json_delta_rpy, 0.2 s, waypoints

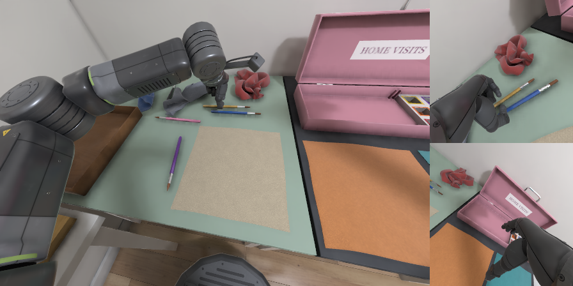R 503 -332 973, 0 0 -100, 100 0 0, 96, tips 15 -12 123, 21 106 124, 4 106 125, -13 107 122, -28 104 102. L 660 91 812, 0 0 -100, -100 -4 0, 10, tips 17 -29 107, 18 -64 108, 7 -44 74, -10 -40 66, -22 -39 59. Base. Head 12 32. Camera 262 17 1116, 59 17 -79, 19 -98 -7

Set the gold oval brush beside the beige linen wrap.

{"right": {"position": {"x": -0.3, "y": -0.6, "z": -0.2}, "rotation": {"roll": -0.1, "pitch": 0.0, "yaw": 0.0}}, "left": {"position": {"x": 11.3, "y": 39.0, "z": -0.7}, "rotation": {"roll": -0.1, "pitch": -0.1, "yaw": -0.5}, "grip": 0.11, "thumb": {"thumb_x": 0.0, "thumb_y": 0.6, "thumb_z": 0.0}, "index": {"index_x": -0.8, "index_y": -0.5, "index_z": 0.2}, "middle": {"middle_x": -0.1, "middle_y": 0.0, "middle_z": 0.1}, "ring": {"ring_x": 0.0, "ring_y": 0.0, "ring_z": 0.1}, "little": {"little_x": 0.2, "little_y": 0.0, "little_z": 0.1}}, "base": {"forward": 0.0, "left": 0.1, "turn_left": 0.0}, "head": {"pan": -0.2, "tilt": -0.2}}
